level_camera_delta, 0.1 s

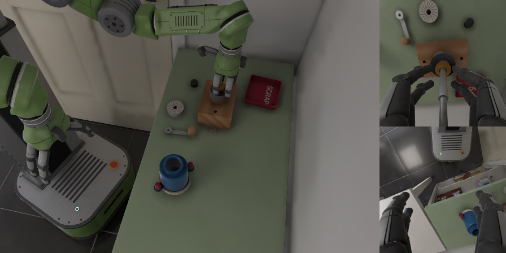R -302 682 365, 0 100 0, 53 0 85, 126, tips 18 -74 147, 18 74 147, -18 74 147, -18 -74 147. L 106 780 647, 0 100 0, 33 0 94, 36, tips 18 26 146, 18 -26 146, -18 -26 147, -18 26 147. Base. Camera 918, 0 84 54, 100 0 0

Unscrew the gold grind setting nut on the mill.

R500500500500500500500 L494500493500560500500t500500500i500500500m500501500r500501500 B500500500
